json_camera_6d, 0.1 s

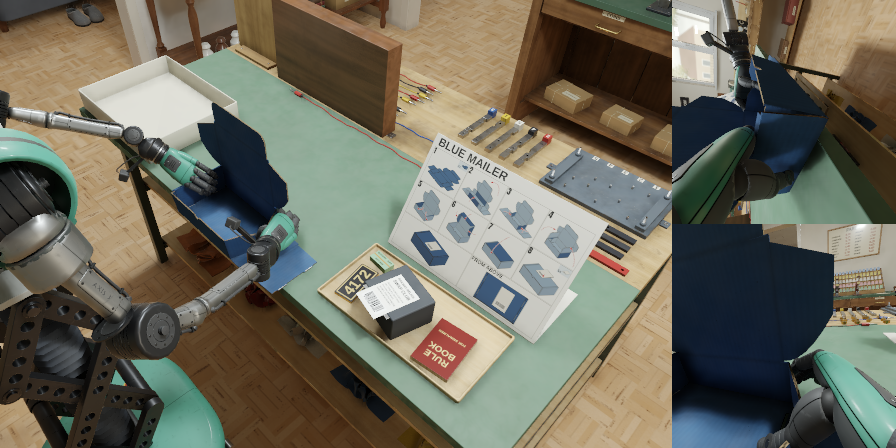R -172 2 1408, -35 -2 94, 71 -66 25, 67, tips 16 -2 125, 21 82 127, 5 77 126, -13 106 121, -27 102 103. L -362 -103 1518, 50 30 82, -65 -49 58, 9, tips 17 -49 123, 21 -71 125, 4 -75 125, -12 -71 121, -27 -75 109. Base. Camera 1847, 0 -71 -71
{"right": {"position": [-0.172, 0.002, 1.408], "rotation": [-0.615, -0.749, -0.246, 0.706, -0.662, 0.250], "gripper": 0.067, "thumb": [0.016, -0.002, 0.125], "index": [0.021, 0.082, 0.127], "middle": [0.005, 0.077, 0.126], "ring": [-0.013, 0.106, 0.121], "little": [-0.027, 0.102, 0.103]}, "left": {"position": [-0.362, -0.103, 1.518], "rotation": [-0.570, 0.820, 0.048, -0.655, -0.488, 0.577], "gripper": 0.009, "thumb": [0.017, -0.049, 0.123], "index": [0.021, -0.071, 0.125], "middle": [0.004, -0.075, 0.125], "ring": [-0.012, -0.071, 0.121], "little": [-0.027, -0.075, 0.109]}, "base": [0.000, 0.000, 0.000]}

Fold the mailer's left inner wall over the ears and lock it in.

{"right": {"position": [-0.176, 0.009, 1.416], "rotation": [-0.636, -0.733, -0.241, 0.694, -0.680, 0.236], "gripper": 0.052, "thumb": [-0.005, -0.001, 0.122], "index": [0.022, 0.079, 0.127], "middle": [0.004, 0.076, 0.125], "ring": [-0.012, 0.106, 0.121], "little": [-0.028, 0.103, 0.103]}, "left": {"position": [-0.361, -0.095, 1.527], "rotation": [-0.565, 0.820, 0.091, -0.647, -0.509, 0.568], "gripper": 0.000, "thumb": [0.018, -0.067, 0.114], "index": [0.021, -0.065, 0.123], "middle": [0.004, -0.073, 0.124], "ring": [-0.012, -0.071, 0.121], "little": [-0.027, -0.075, 0.109]}, "base": [0.000, 0.000, 0.000]}
